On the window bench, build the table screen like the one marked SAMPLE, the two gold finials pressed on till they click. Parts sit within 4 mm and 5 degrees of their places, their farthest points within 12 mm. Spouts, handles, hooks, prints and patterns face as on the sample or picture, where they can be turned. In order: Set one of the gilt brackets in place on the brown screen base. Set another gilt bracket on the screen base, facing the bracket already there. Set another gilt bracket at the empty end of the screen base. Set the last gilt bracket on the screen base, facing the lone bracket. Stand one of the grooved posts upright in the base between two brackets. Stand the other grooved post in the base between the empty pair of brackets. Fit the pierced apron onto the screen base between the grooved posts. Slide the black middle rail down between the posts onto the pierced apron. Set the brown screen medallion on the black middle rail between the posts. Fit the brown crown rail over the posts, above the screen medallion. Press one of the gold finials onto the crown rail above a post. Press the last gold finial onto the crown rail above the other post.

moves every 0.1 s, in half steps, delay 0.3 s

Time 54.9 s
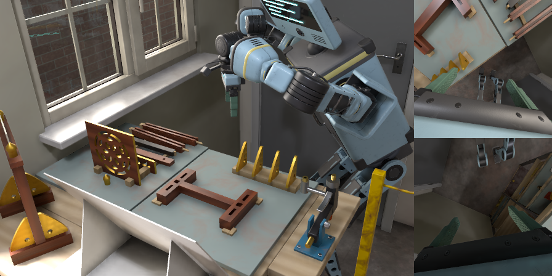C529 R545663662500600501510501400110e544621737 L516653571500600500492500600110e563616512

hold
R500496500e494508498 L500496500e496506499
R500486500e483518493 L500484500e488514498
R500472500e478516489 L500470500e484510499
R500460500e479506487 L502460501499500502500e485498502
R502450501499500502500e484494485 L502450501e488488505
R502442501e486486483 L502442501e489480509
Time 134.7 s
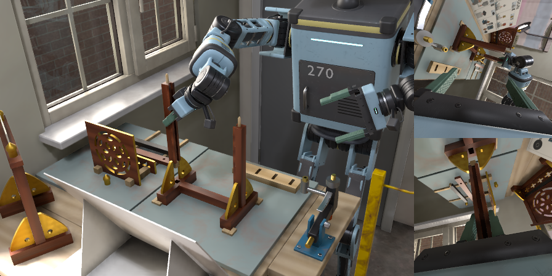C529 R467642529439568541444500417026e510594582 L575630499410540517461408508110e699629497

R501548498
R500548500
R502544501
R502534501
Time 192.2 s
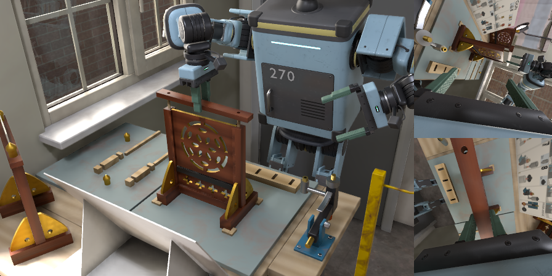C529 R493624511503600499443501418029e476585585 L576629499409539516461408508110e698614517

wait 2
R502504499497500497500
R502510499495500496500
R500516500497500497500
R500516500
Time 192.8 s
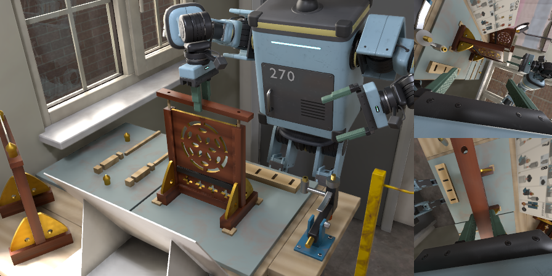C529 R494625511504600498443501418029e476586586 L576629499409539516461408508110e698614517

hold
hold
hold
R501498498
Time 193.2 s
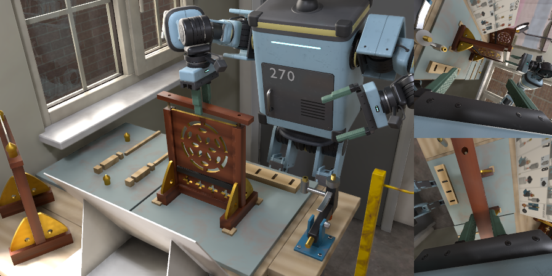C529 R494627511504600497444500417029e475587586 L576629499409539516461408508110e698614517

R501492498
R500486500
R500484500
R500490500
hold
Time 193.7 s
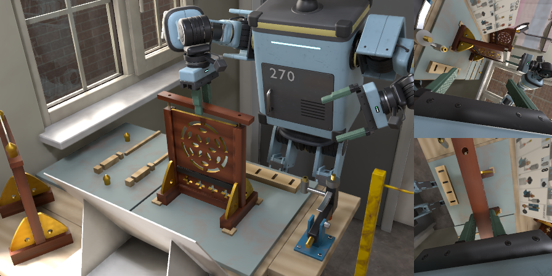C529 R494626511505600497443500418029e475587586 L576629499410539516461408508110e698614517

hold
R497504503497500497500
R494510505495500494500
R495514503
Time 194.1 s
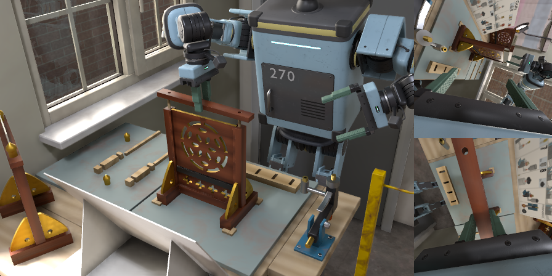C529 R494625511505600497443500418029e475586586 L576629499409539516461408508110e698614517

R499514502
R500510500
hold
hold
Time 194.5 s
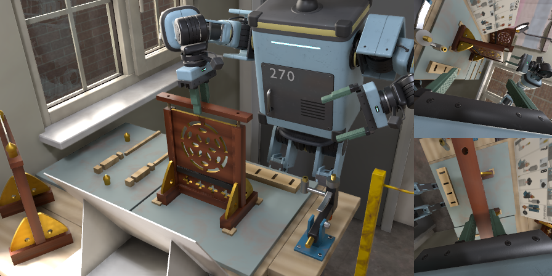C529 R493627511508600495443500418029e472588588 L576629499410539516461408508110e698614517

hold
R500502500
R500504500
R501510498
R502516499
R502520499
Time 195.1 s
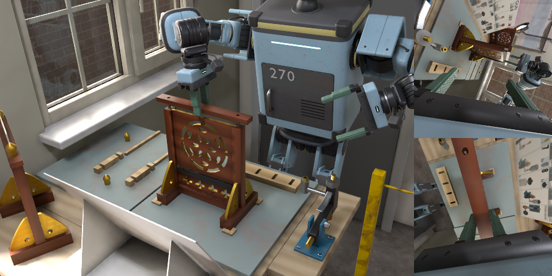C529 R493628511508600495443500418029e472588588 L576629499409539516461408508110e698614517

R500518500e497502503
R500512500
R500506500
hold
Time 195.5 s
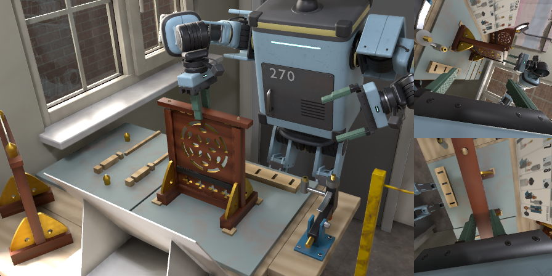C529 R493632511508600495443500418029e472590588 L576629499409539516461408508110e698614517

hold
R501506498500500500515
hold
hold
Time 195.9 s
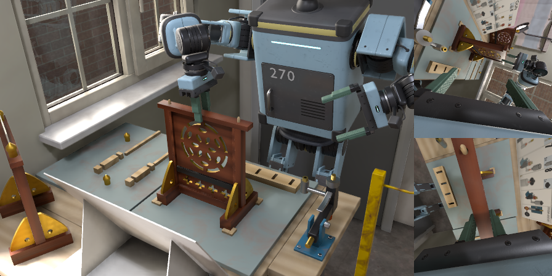C529 R493632511508600495443500418029e472590588 L576629499409539516461408508110e698614517

hold
hold
hold
hold
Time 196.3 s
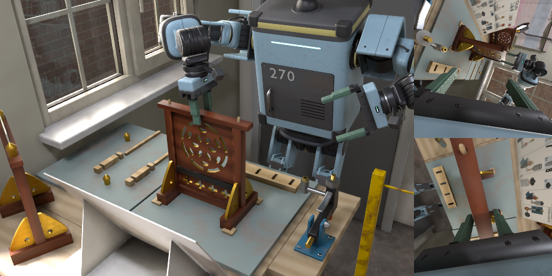C529 R493633511508600495443500418044e472590588 L576630499409539516461408508110e698614517

R500484500
R498468501
R489452503495510494500
R471446506491522489500
R438452512485542481500
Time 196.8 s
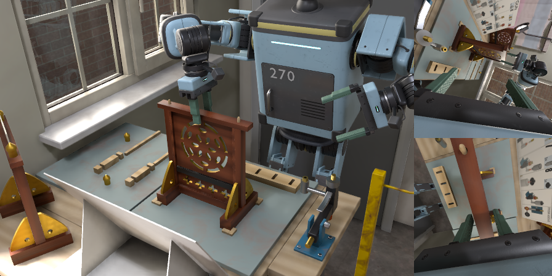C529 R493631511507600495443500418044e472588588 L576629499410539516461408508110e698614517

R411466517478560475500
R400484520476568476500
R396498518478572483500
R396518518481574494500
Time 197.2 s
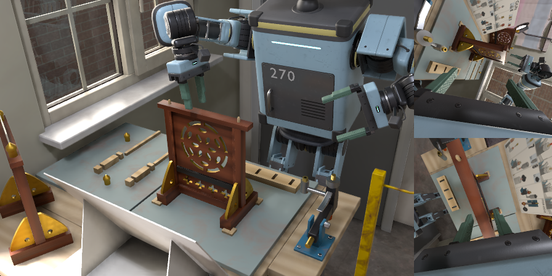C529 R484621512515597483426500433044e465587598 L576629499409539516461408508110e698614517

R395532522485574502500
R400546526489570507500e475510561
R406556528491566508500e482510551
R418566527492556506500
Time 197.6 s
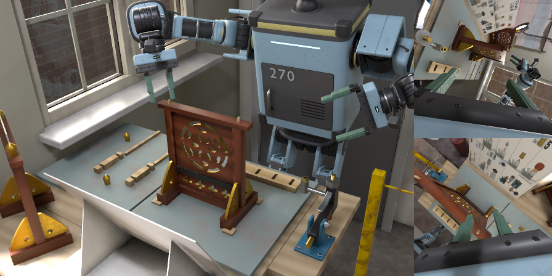C529 R461622517508591460402501482044e455592615 L576629499409539516461408508110e698614517

R428576530493546504500
R438590531494536505500
R446590532495528503500
R450594533495524503500
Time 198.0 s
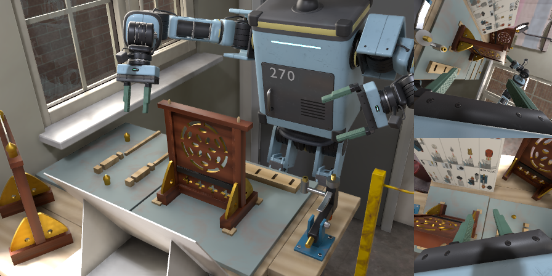C529 R442635523484588456404497527044e451596625 L576629499409539516461408508110e698614517

R452596533493524502500
R452596533494524500500e492534525
R452594533494522500500
R452596533495522503500
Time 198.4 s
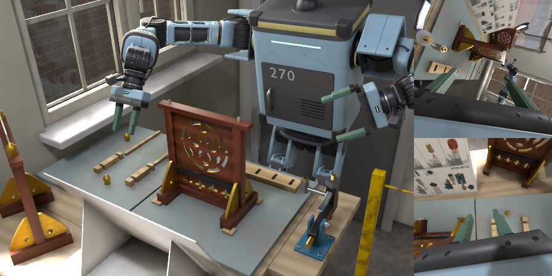C529 R430655530473586457412496547044e449605632 L576629499409539516461408508110e698614517

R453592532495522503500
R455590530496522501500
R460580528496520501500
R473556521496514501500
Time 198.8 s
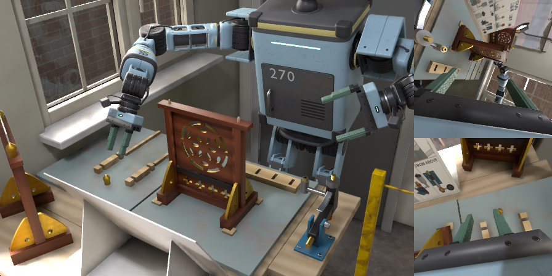C529 R420676537465584458421498562044e448613635 L576629499409539516461408508110e698614517

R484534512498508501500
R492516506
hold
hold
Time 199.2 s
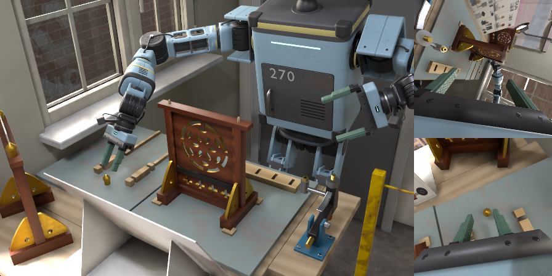C529 R413691542460583460430500571044e448619635 L576629499410539516461408508110e698614517

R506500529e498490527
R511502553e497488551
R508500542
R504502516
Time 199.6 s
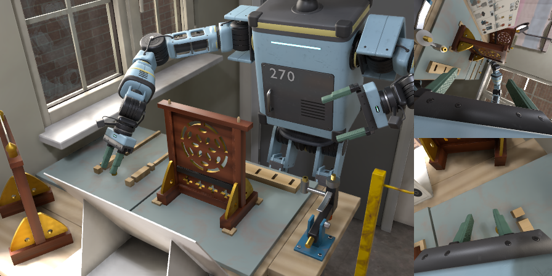C529 R412692543459582460430500572044e448619637 L576629499409539516461408508110e698614517

hold
hold
hold
hold
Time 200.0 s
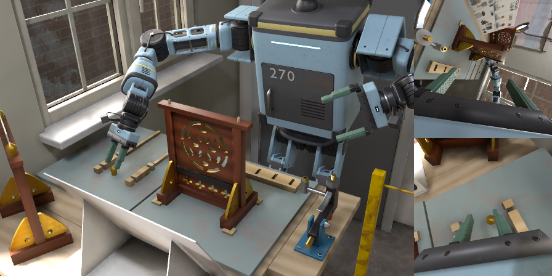C529 R414692551459582460430500572044e448618643 L576629499409539516461408508110e698614517

R507500525
R512502543
R508502536
hold
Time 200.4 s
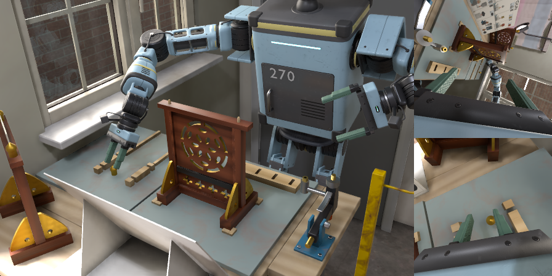C529 R414692551459582460430500572044e448618645 L576629499409539516461408508110e698614517

R502500501
hold
R499502498
R495512496
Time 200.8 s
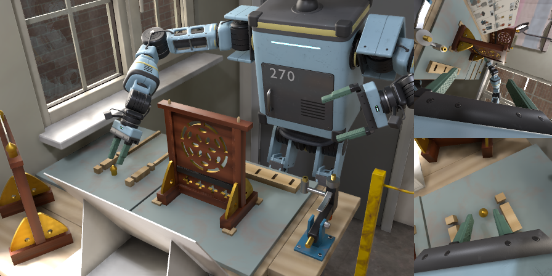C529 R415693557459582460431500572044e448618649 L576629499409539516461408508110e698614517

R492526493
R489536488
R487538488
R490530491
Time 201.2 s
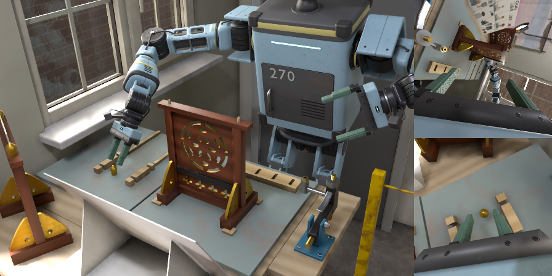C529 R415694556459582461431500572044e448619647 L576629499409539516461408508110e698614517

R494520494
R499510498
hold
hold
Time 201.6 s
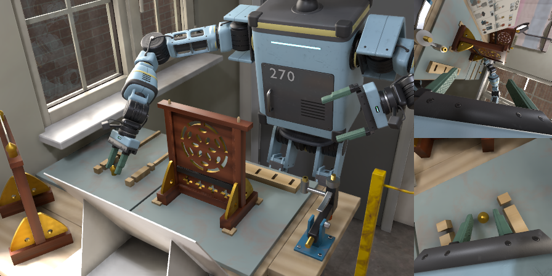C529 R412701554459583461431500572044e448622643 L576629499410539516461408508110e698614517

hold
R500500500500502500460
R500500500500502500460
R501500498500500500462
hold
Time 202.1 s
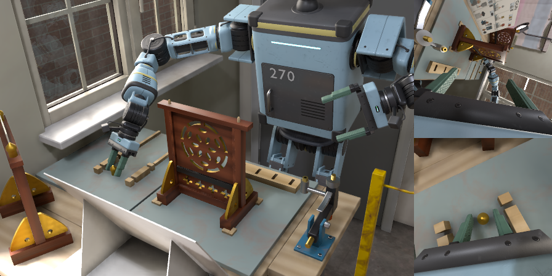C529 R412702554459582461431500572044e448622643 L576629499409539516461408508110e698614517

hold
hold
hold
hold
R501490502
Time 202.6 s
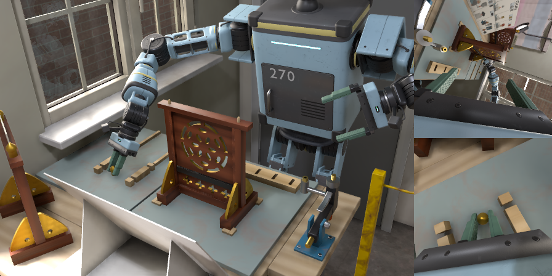C529 R412702554459582461431500572023e448622643 L576629499409539516461408508110e698614517

R503480503
R505462504e498478514
R513450504e499474518
R529440502500498500500e499474523
R546434499500496500500
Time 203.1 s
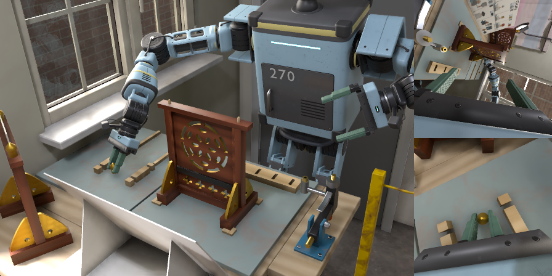C529 R413698554459582461431500572023e448620645 L576630499410539516461408508110e698614517

R564434495500494500500
R578432490500492500500
R587432489500492500500
R588432487501492498500
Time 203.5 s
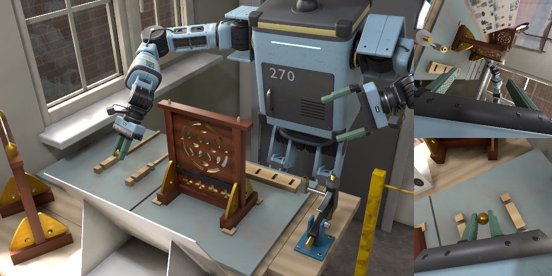C529 R422684554460582459429500570023e448615650 L576629499409539516461408508110e698614517

R586432486501492498500e499474489
R584432484501492498500e500470481
R584428480502492501500
R581428475502492501500
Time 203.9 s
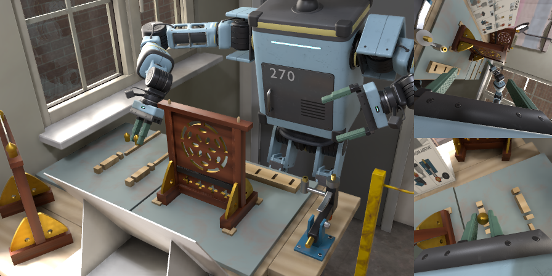C529 R441669552463582457425501566023e448610650 L576629499409539516461408508110e698614517

R578430471501492498500
R576426469501492498500
R575424466502494501500e508454440
R572424463502494501500e514448433
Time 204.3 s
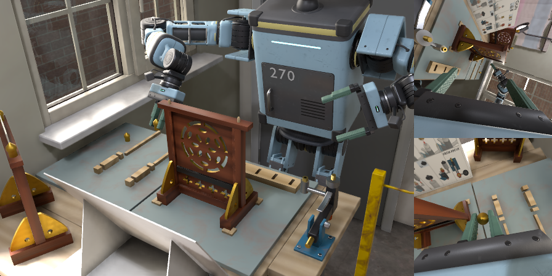C529 R459653547465583455421500561023e448604642 L576630499409539516461408508110e698614517

R570422461502492501500
R569426458502492499500
R568430454501492498500
R568438450500492500500
